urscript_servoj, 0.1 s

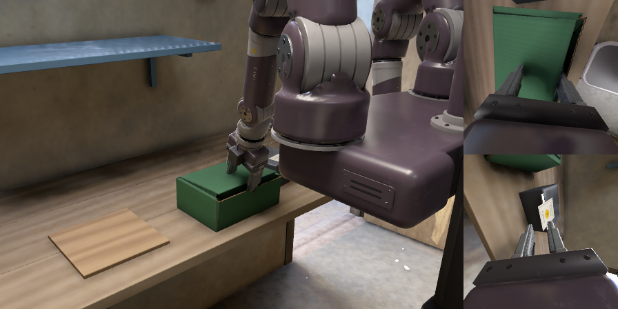R joints 27 30 94 68 -34 -72 82, 404 -233 95, 87 15 -47, 47 8 88, 28. L joints -28 16 87 56 34 -3 84, 430 0 95, 38 -16 -91, -93 -4 -38, 67. Torso joints 829. Base. Camera -309 658 538, 71 -60 -36, -64 -76 0
servoj([0.4748, 0.5210, 1.6413, 1.1952, -0.5883, -1.2567, 1.4371]) # right
rq_move(179) # right
servoj([-0.4888, 0.2708, 1.5102, 0.9844, 0.5963, -0.0593, 1.4646]) # left
rq_move(72) # left
set_torso([0.829])
set_base([0.000, 0.000, 0.0000])

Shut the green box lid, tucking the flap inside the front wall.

servoj([0.4747, 0.5245, 1.6422, 1.1920, -0.5885, -1.2590, 1.4363]) # right
servoj([-0.4544, 0.4099, 1.2052, 1.1714, 0.6320, 0.0482, 1.4172]) # left
set_base([0.000, 0.000, 0.0002])
